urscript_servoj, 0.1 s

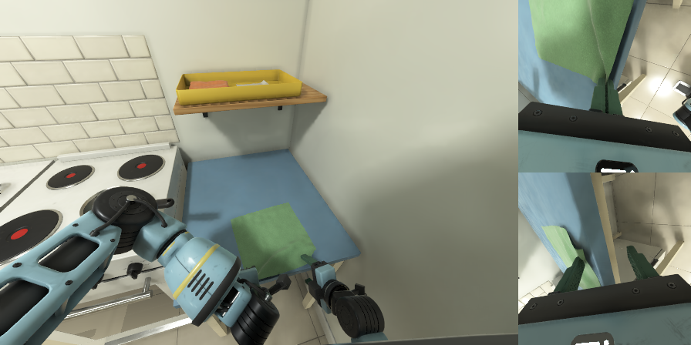R joints -8 -2 -4 125 12 -53 74, 377 -175 782, 71 24 -66, -65 -14 -75, 73. L joints 95 3 -123 118 36 -92 50, 339 17 821, 56 8 -82, -81 -16 -56, 2. Torso joints 473. Base. Head -3 40. Camera 153 -4 1403, 76 -4 -64, -5 -100 0
servoj([-0.1380, -0.0277, -0.0707, 2.1766, 0.2120, -0.9293, 1.2894]) # right
rq_move(87) # right
servoj([1.6509, 0.0551, -2.1532, 2.0571, 0.6305, -1.6129, 0.8647]) # left
rq_move(251) # left
set_torso([0.473])
set_base([0.000, 0.000, 0.0000])
set_head([-0.0482, 0.7003])

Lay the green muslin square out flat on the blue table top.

servoj([-0.1519, -0.0235, -0.0696, 2.1832, 0.2252, -0.9121, 1.2864]) # right
rq_move(112) # right
servoj([1.6517, 0.0553, -2.1521, 2.0571, 0.6319, -1.6124, 0.8637]) # left
rq_move(255) # left
set_base([0.000, 0.000, -0.0001])
